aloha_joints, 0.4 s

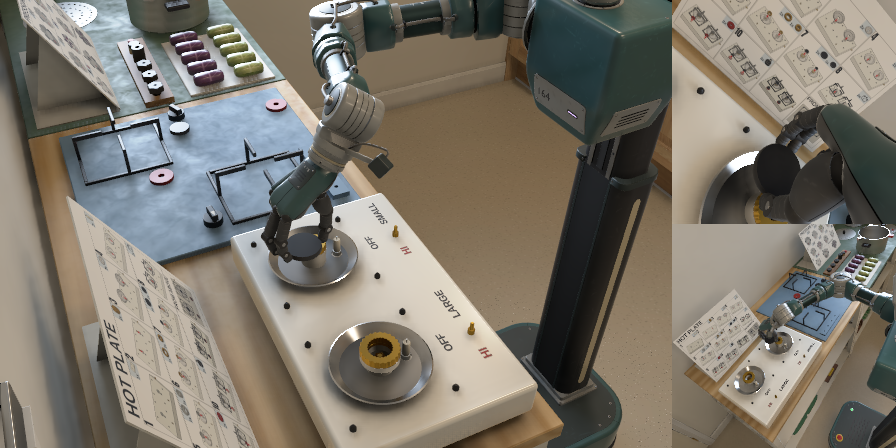R joints 84 23 -83 95 51 -80 67, 601 42 1009, -1 -1 -100, 99 11 -1, 52, tips 15 13 124, 24 79 125, 6 80 125, -10 43 56, -22 42 51. Torso joints 712. Base. Camera 906 834 1767, -32 -69 -65, -90 43 -2
[1.466, 0.397, -1.450, 1.665, 0.896, -1.405, 1.167, 0.54, 0.015, 0.013, 0.124, 0.024, 0.079, 0.125, 0.006, 0.080, 0.125, -0.010, 0.043, 0.056, -0.022, 0.042, 0.051, 0.712, 0.000, 0.000, 0.000]

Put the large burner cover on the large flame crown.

[1.468, 0.162, -1.448, 1.482, 0.940, -1.287, 0.966, 0.39, 0.016, 0.027, 0.123, 0.023, 0.072, 0.124, 0.006, 0.073, 0.123, -0.011, 0.043, 0.055, -0.021, 0.041, 0.051, 0.712, 0.000, 0.000, 0.000]
